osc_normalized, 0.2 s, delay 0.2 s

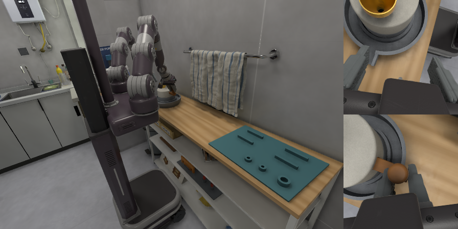R 412 145 147, 44 26 -86, 52 -85 1, 24. L 351 392 172, 8 -57 -82, -99 -12 -1, 94. Base. Camera -171 -858 529, 43 78 -45, 85 -52 -11

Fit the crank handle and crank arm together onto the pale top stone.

[0.001, 0.000, 0.003, 0.000, 0.000, 0.000, 0.65, 0.000, 0.000, 0.000, 0.000, 0.000, 0.000, -1.00, 0.000, 0.000, 0.000]
